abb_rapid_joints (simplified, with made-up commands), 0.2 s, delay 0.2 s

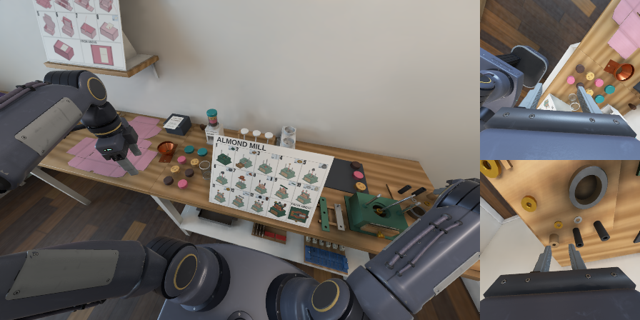R joints 31 50 -44 44 44 59 128, 538 -689 89, 44 -12 -89, 26 96 0, 34. L joints -3 -15 -20 98 -24 90 103, 272 407 281, 0 -1 -100, 87 50 -1, 70. Torso joints 498. Base. Camera 47 18 658, 63 16 -76, 24 -97 0
T_ROB_R: MoveAbsJ [30.9,50.2,-44.2,43.7,44.1,59.3,128.0], v10, fine, tool0;
T_ROB_R: g_MoveTo 34.0;
T_ROB_L: MoveAbsJ [-3.3,-14.9,-19.6,98.2,-23.7,90.3,102.5], v10, fine, tool0;
T_ROB_L: g_MoveTo 69.6;
Set_torso [497.9];
Set_base [0.0,0.0,0.0];

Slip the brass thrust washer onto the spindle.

T_ROB_R: MoveAbsJ [32.0,52.8,-42.6,45.5,45.3,55.0,126.2], v60, fine, tool0;
